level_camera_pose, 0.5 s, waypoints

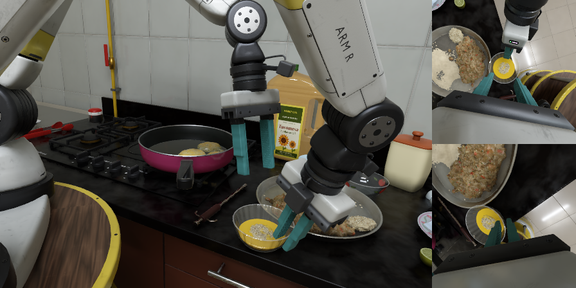R 143 323 420, -18 95 27, 53 32 -79, 16. L 89 215 498, 14 97 -21, -83 0 -56, 55. Camera 1229, 2 33 94, 100 -5 0
R536581355482595527553532421016 L522554375514597479417500444055

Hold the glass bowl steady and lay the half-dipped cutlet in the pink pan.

R536581355482595527553532421015
